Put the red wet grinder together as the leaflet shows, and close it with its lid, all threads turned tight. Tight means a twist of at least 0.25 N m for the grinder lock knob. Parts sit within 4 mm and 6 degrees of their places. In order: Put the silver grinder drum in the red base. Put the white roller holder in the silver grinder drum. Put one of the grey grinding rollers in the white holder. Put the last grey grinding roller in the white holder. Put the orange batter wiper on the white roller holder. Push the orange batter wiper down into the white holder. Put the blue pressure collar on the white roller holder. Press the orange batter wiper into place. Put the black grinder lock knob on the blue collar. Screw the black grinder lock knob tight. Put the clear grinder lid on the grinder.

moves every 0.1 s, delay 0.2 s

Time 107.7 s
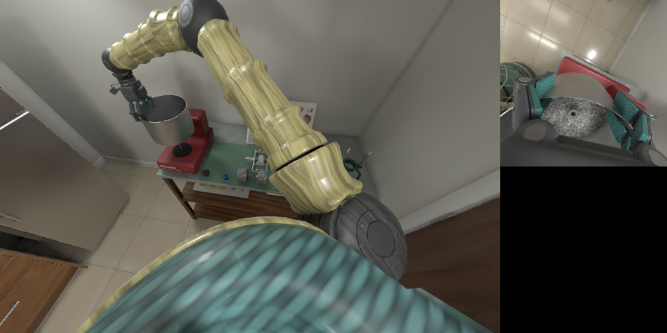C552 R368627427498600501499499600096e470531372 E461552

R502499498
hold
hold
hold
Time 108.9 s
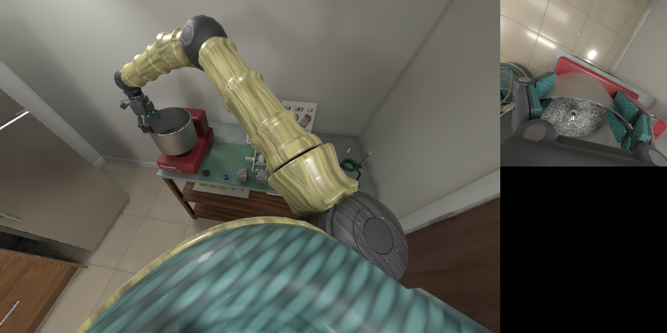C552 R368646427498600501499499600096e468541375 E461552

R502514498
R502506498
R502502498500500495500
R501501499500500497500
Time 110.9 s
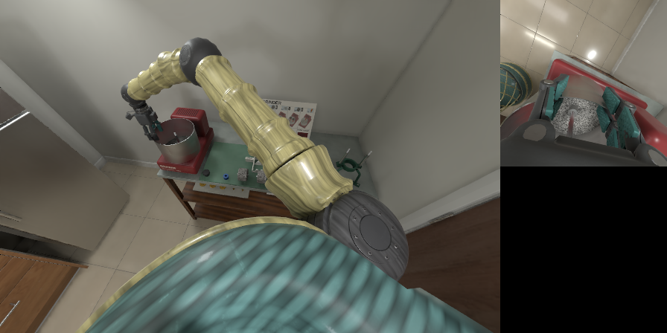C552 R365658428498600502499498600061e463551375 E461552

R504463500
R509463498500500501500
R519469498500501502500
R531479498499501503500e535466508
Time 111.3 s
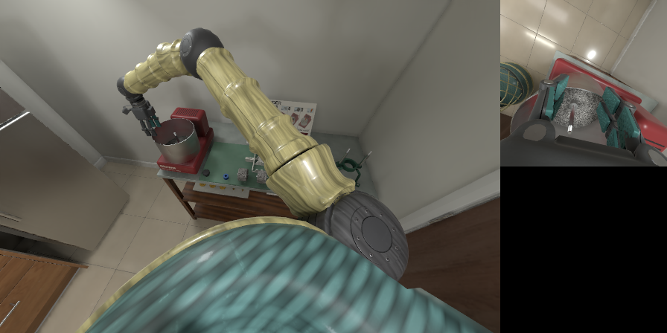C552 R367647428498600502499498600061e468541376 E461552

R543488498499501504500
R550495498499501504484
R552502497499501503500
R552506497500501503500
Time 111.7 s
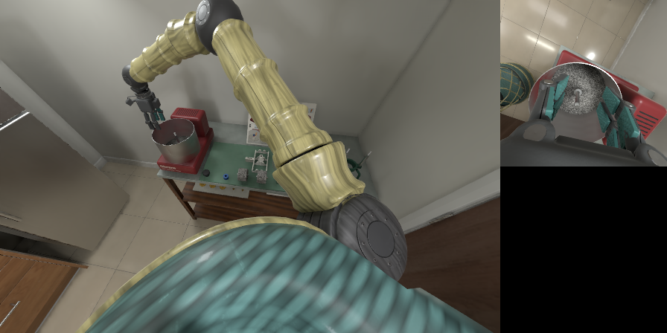C552 R382639427493600502500498600061e487527380 E461552

R552509497499501503500e547484507
R552510497499501504500
R551511497499501504500
R551512497500501503500
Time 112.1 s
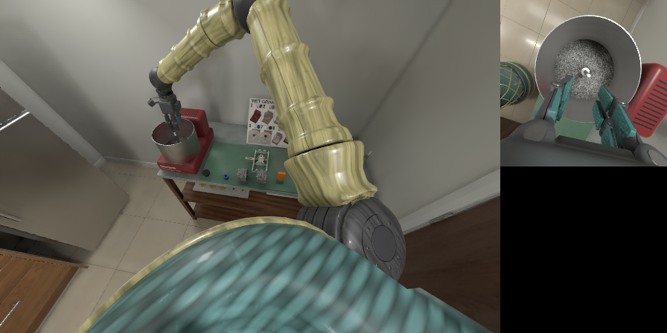C552 R405642425487599502502498600045e509519384 E461552

R551513497500501503500
R550514497499501503500e544497503
R550514497499502503500
R550515497500502503500
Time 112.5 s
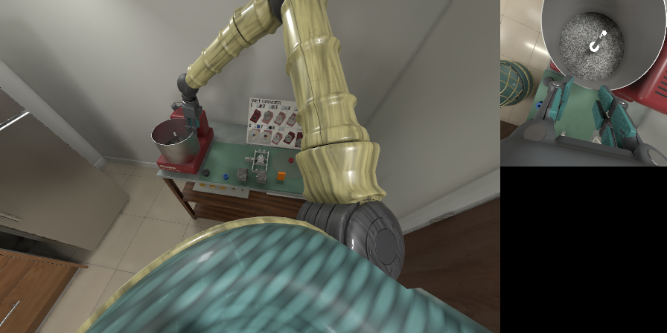C552 R425646424481598502504498600045e524518385 E461552

R550516497500501503500
R550517497500501503500
R550517497500501503500e544506498
R549517497500501504500e544508496
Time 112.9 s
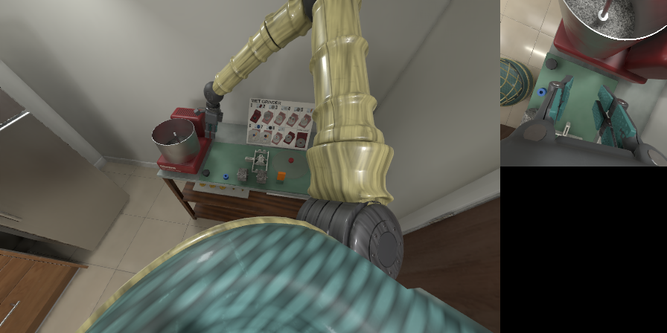C552 R447653423476597502506499600045e544518386 E461552

R549518497500501503500
R550519497500501503500
R549519497500501503500
R549520497500501503500
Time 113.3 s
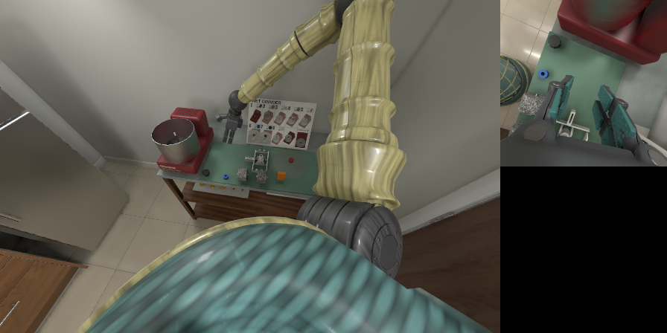C552 R469661421470595503508499600045e564522384 E461552

R548520497500501503500e548518489
R549521496500502503500e548521487
R548521497500502503500e550525484
R547522497500501503500e549528482
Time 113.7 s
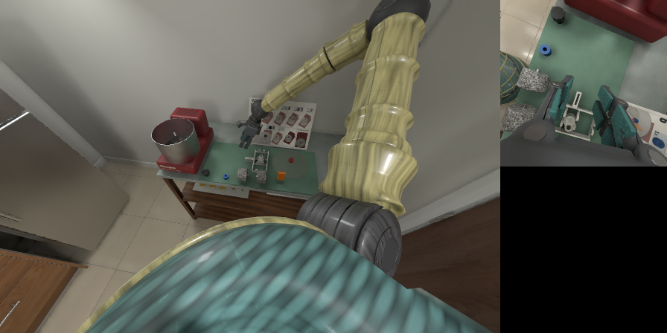C552 R493671420464593504510500600045e592533378 E461552

R540520497500501503500e541526483
R532518497500501502500
R522513498501501501500
R512508498
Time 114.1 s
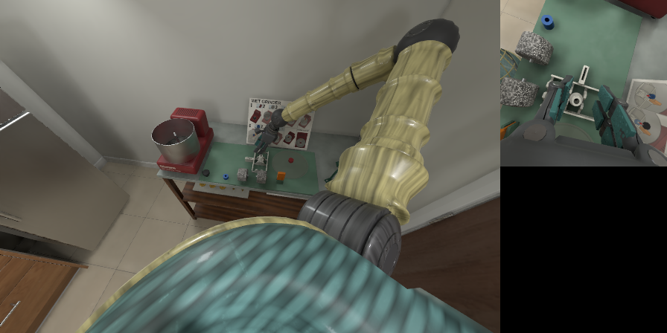C552 R512680419459591505512500599045e610545371 E461552

R506504498500500500500
R503503498
R501501498
hold
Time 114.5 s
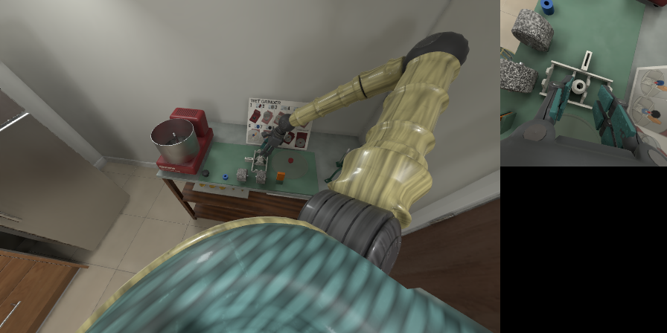C552 R516684417458591505512500599045e612547368 E461552

hold
hold
hold
hold
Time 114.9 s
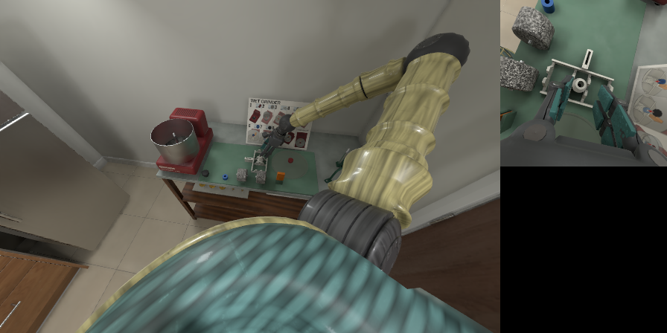C552 R517685417458591505512500599045e612547368 E461552

R494507499
R488515498
R486520499
R486520500
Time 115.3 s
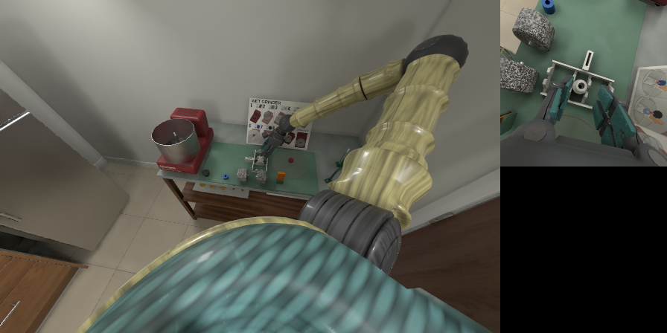C552 R517685418458591505512500599045e613549370 E461552

R488516499
R491510498
R494505499
R495503499501500500460
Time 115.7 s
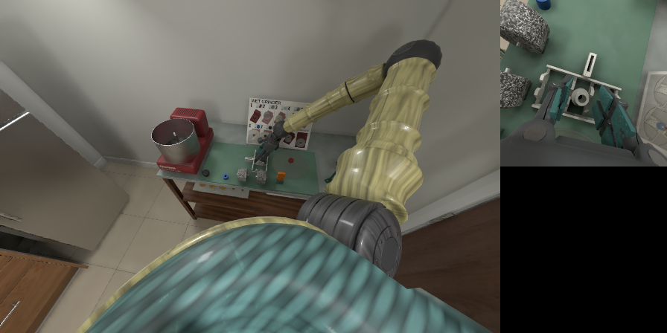C552 R511694417458591505512500599045e606552375 E461552

R498502499500500500460
R499501499500500500460
R501500500500500500473
hold
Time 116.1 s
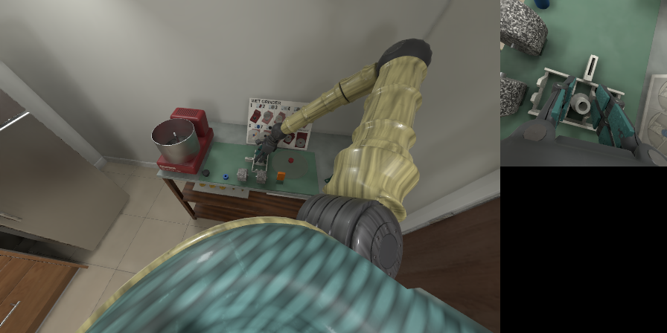C552 R510696418458591505512500599021e603553378 E461552

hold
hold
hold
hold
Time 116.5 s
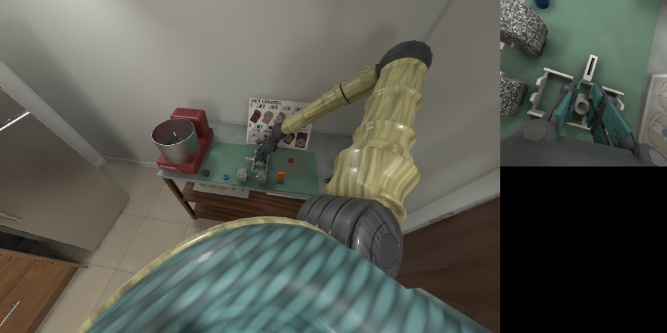C552 R510696418458591505512500599021e604553378 E461552

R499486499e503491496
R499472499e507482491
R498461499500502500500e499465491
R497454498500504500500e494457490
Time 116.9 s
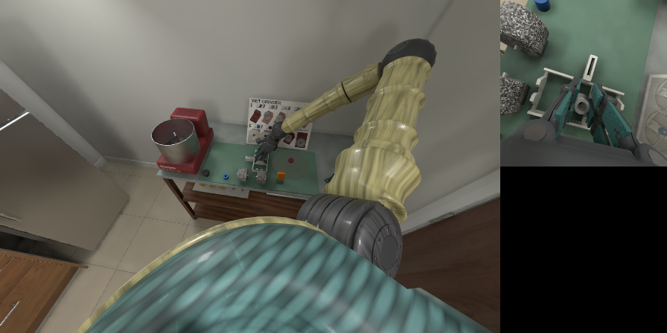C552 R510693417458591505512500599021e604552377 E461552

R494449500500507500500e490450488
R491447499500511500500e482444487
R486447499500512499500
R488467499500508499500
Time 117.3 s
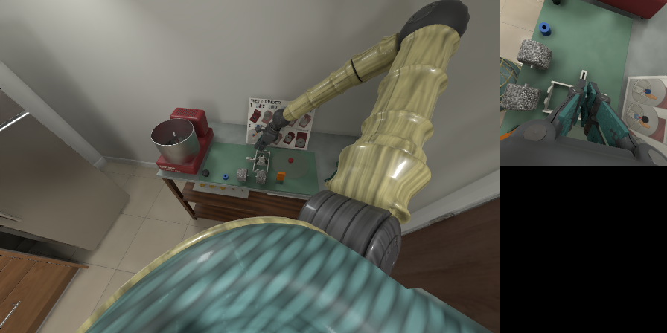C552 R508673417458590509521500598000e601533371 E461552

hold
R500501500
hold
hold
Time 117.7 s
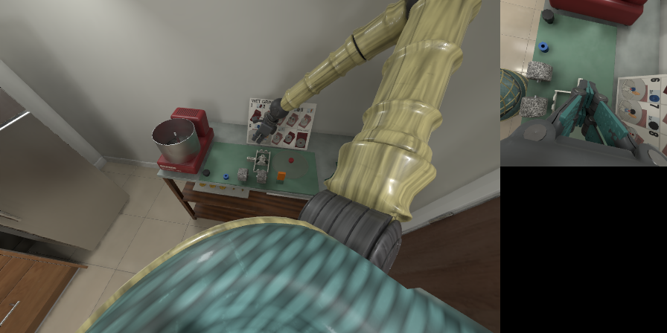C552 R506661418460591513530499595000e595516370 E461552

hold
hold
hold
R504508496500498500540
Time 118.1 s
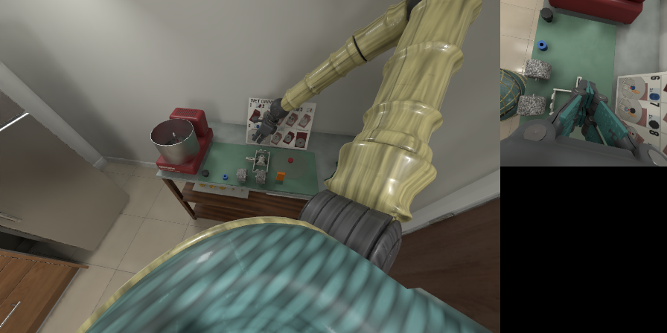C552 R504662417460591513530500595000e592517367 E461552

R512520496500495500540
R519531496500493500540
R524537498500492500534
R523536500500493500500
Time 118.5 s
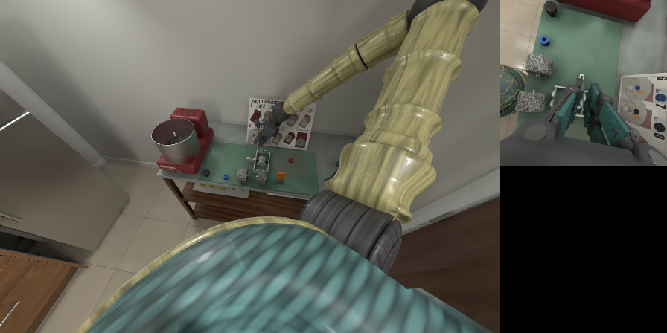C552 R509667417459591511525500597024e599522370 E461552

R516528499500494500500e516528500
R507517497500496499500e508518501
R501510495500497499500e507515500
R498505494501498499500e508514499
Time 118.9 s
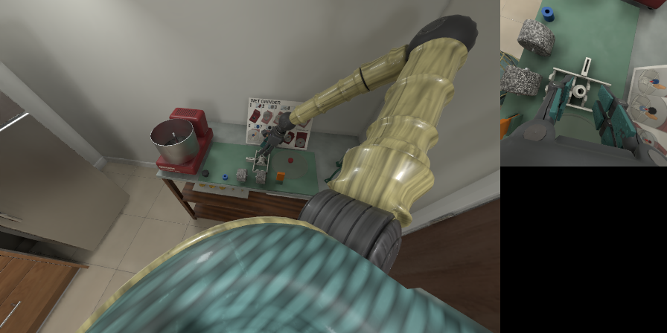C553 R515681415458590506515500599046e607539367 E461552

R496503494501499499500e510515498
Re513517496
R496499497
hold
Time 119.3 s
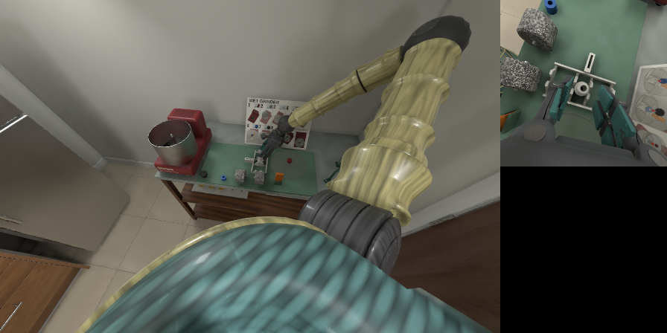C553 R513684411458591505513500599046e602540366 E461552

hold
R495509501
R492518503
R491523505
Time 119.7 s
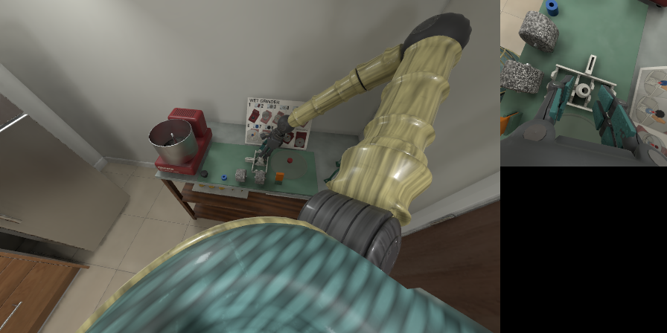C553 R513684412458591505513500599046e603539368 E461552

R492523505e499527509
R495519504e497521508
R497514503
R499510503
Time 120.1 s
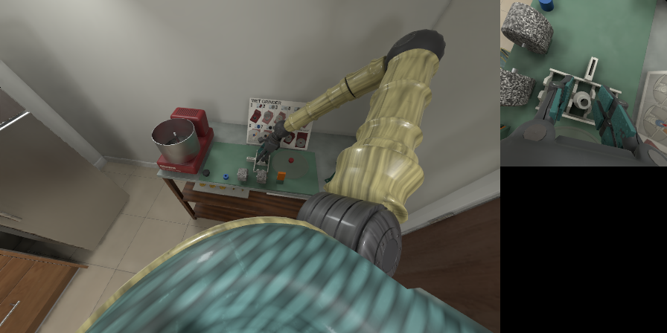C552 R513692417459591505513500599046e605547376 E461552

R498505501500500501460
R496500499501500500460
R497499497501500500460
hold
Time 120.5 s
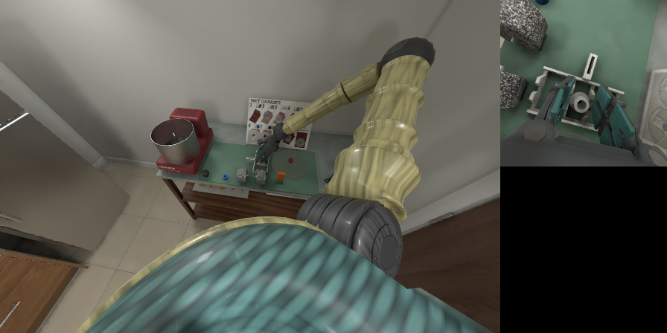C552 R511697417458591505513500599032e602551376 E461552

hold
hold
hold
hold
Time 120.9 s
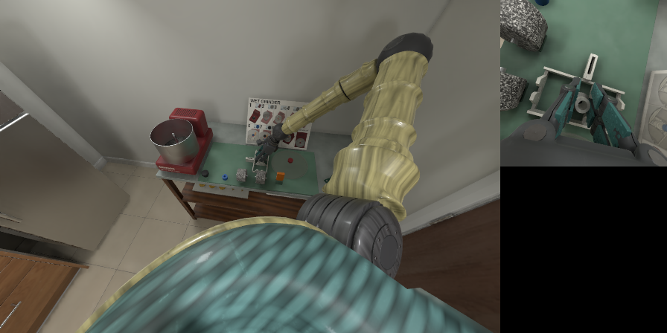C552 R509696416458591506513500599021e598549377 E461552

hold
hold
R503501500
R503501501
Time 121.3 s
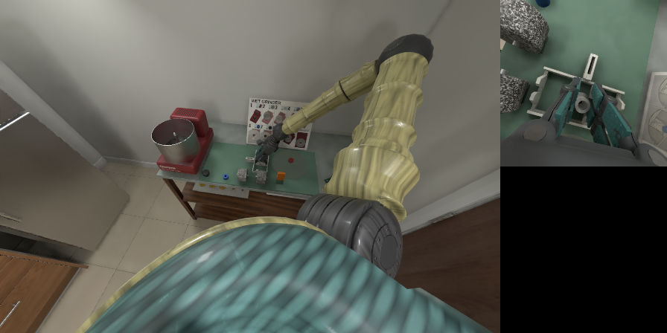C552 R511696417458591506513499599021e601550378 E461552

hold
hold
hold
R498486498
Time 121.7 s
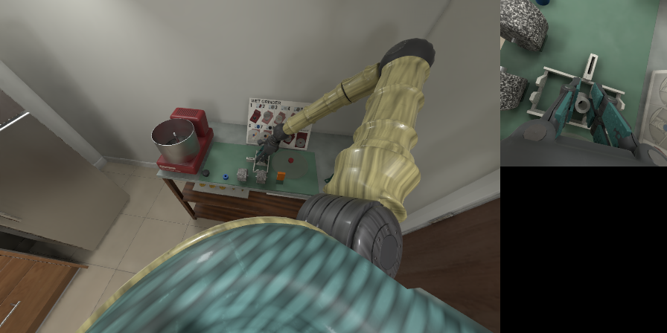C552 R511697417458590506513500599021e603551377 E461552

R498472498500500499500
R498463498500501499500e511479487
R498458498500503500500e508474486
R495453499500506500500
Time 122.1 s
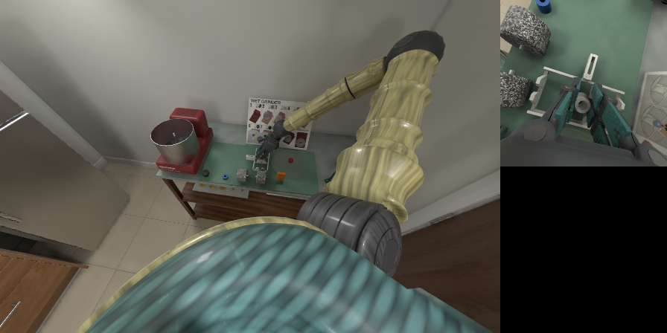C552 R511687416458591506514500599021e603544373 E461552

R492450500500510500500
R488449500500513500500
R484448499500513500500e471444487
R479450499500513499500e464445487
